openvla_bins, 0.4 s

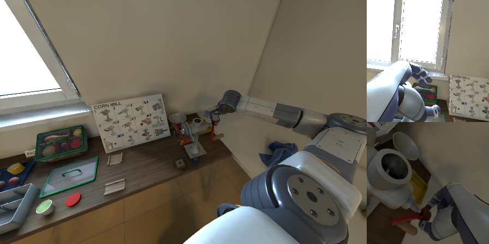R 178 1 699, 22 70 67, -39 -57 72, 11, tips 15 30 124, 16 65 125, 6 45 63, -10 42 56, -22 42 51. L -452 200 207, 22 -16 96, 67 74 -4, 48, tips 15 -15 124, 24 -78 125, 6 -79 126, -10 -40 66, -21 -39 59. Head -40 38. Camera 624, 0 -79 -61

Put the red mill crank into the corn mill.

127 128 128 128 129 128 0 128 128 128 128 128 128 128 128 128 128 128 128 128 128 128 128 128 128 128 128 128 128 128 128 128 128 128 128 128 128 128 128 128 128 128 128 128 128 128
